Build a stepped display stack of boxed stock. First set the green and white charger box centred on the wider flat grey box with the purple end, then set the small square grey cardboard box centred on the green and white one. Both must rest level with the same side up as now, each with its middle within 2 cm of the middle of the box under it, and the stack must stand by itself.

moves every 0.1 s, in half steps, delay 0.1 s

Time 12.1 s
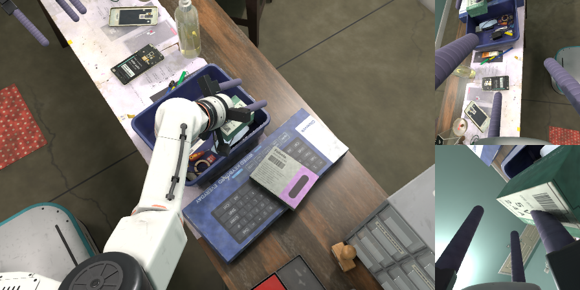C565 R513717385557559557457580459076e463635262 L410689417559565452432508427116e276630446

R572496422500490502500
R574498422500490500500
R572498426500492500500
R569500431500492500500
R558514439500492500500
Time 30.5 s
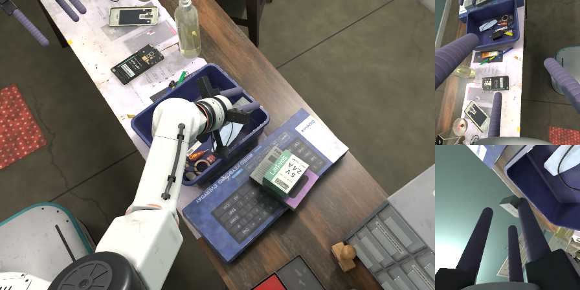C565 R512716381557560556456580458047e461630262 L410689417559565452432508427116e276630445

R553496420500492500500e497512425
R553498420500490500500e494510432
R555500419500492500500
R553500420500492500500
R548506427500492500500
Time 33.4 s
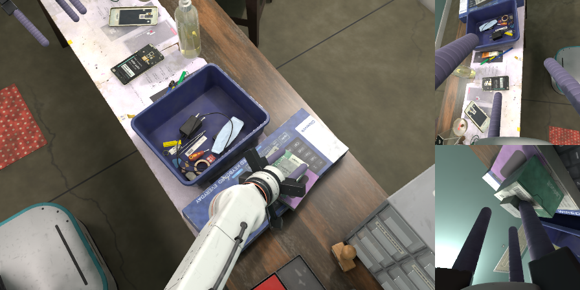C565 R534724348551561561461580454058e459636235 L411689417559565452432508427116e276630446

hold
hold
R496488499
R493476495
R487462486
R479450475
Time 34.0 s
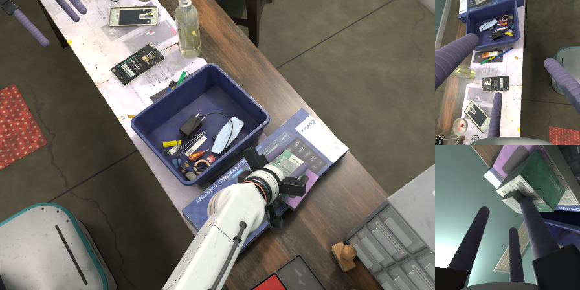C565 R534721347551560561461580454058e458634234 L411689417559565452432508427116e276630446

R464442458e471470448
R453442441e464494421
R450448438500500500500e460514410
R453454443e461532416
R464466456e466526435
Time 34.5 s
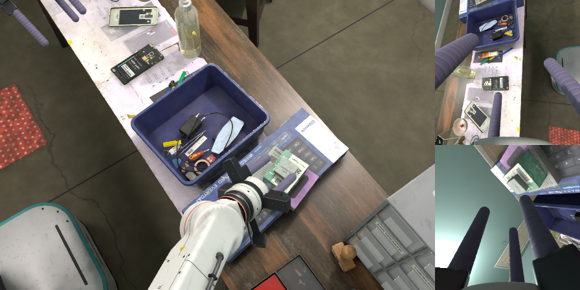C565 R523706334551560562461580454058e448630216 L410689417559565452432508427116e276630446

R474476470e477516459
R485486484
hold
hold
hold
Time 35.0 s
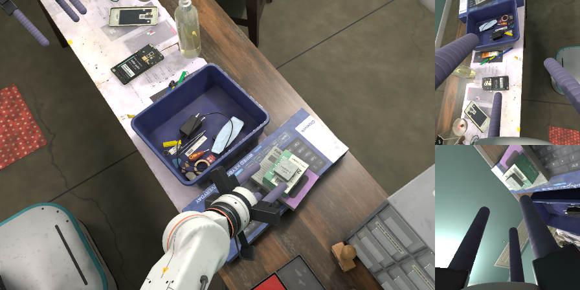C565 R518702328551560561461580454058e442635205 L411689417559565452432508427116e276630446

R498496498
hold
hold
hold
hold
hold
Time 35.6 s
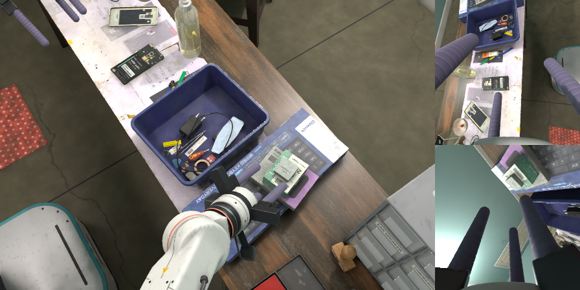C565 R518702328551560561461580454058e442635205 L411689417559565452432508427116e276630446

hold
hold
hold
hold
hold
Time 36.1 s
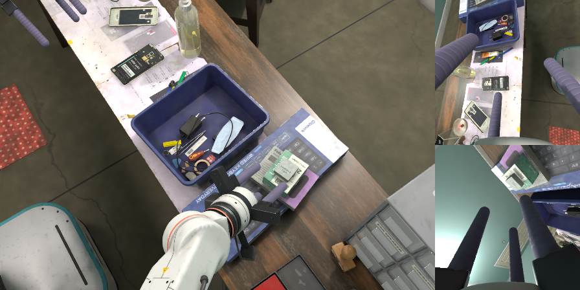C565 R518702328551560561461580454058e442635205 L411689417559565452432508427116e276630446

done
